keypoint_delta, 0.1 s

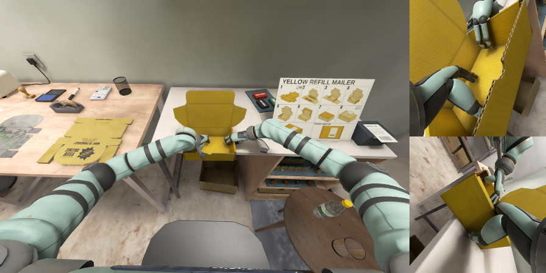R 132 556 416, -19 94 28, -98 -20 2, 16, tips 12 27 103, 18 55 105, 4 56 104. L -10 560 389, 1 100 2, -52 2 -85, 81, tips 13 7 103, 18 -89 104, 4 -89 105. Base. Head 1 47. Camera 573, 0 77 64, 100 0 0

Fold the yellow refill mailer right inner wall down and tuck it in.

R482500501525498500533508500t500501500i500499500m500500500 L499510501504497505492502485t502498500i500500500m500513502 B500500500
